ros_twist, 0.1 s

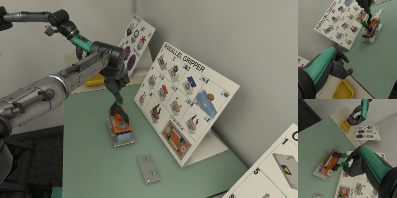R 490 -30 988, 25 2 -97, 0 100 2, 1, tips 15 35 124, 16 59 125, 6 44 63, -10 42 57, -22 41 51. L 417 260 981, 1 0 -100, -87 50 -1, 12, tips 15 -28 124, 15 -66 125, 6 -44 74, -10 -40 66, -22 -39 60. Base. Camera 406 -577 1342, 27 79 -55, 95 -31 2

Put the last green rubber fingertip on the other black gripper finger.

right_twist: {linear: {x: -0.009, y: -0.015, z: -0.009}, angular: {x: 0.24, y: -0.02, z: 0.00}}
right_gripper: {position: 0.000}
right_thumb: {thumb_x: 0.000, thumb_y: 0.000, thumb_z: 0.000}
right_index: {index_x: 0.000, index_y: 0.000, index_z: 0.000}
right_middle: {middle_x: 0.000, middle_y: 0.000, middle_z: 0.000}
right_ring: {ring_x: 0.000, ring_y: 0.000, ring_z: 0.000}
right_little: {little_x: 0.000, little_y: 0.000, little_z: 0.000}
left_twist: {linear: {x: 0.000, y: 0.000, z: 0.000}, angular: {x: 0.00, y: 0.00, z: 0.00}}
left_gripper: {position: 0.012}
left_thumb: {thumb_x: 0.000, thumb_y: 0.000, thumb_z: 0.000}
left_index: {index_x: 0.000, index_y: 0.000, index_z: 0.000}
left_middle: {middle_x: 0.000, middle_y: 0.000, middle_z: 0.000}
left_ring: {ring_x: 0.000, ring_y: 0.000, ring_z: 0.000}
left_little: {little_x: 0.000, little_y: 0.000, little_z: 0.000}
cmd_vel: {linear: {x: 0.000, y: 0.000}, angular: {z: 0.00}}
